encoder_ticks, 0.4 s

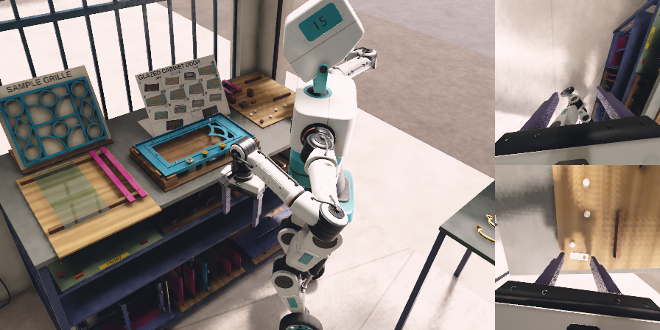R joints 84 131 -92 104 93 -83 -67, 117 -641 53, 0 1 -100, 64 -77 -1, 64. L joints 101 101 -78 130 104 -109 -79, 260 419 169, 0 0 -100, 94 -35 0, 95. Torso joints 368. Base. Camera 114 1371 1123, 11 -78 -61, -98 -17 4
3008,3538,996,3227,3102,1104,1282,64,3200,3201,1157,3533,3226,813,1146,95,368,0,0,2048

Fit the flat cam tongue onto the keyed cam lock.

3012,3534,959,3219,3088,1139,1263,64,3199,3201,1157,3533,3225,813,1146,95,368,0,0,2048
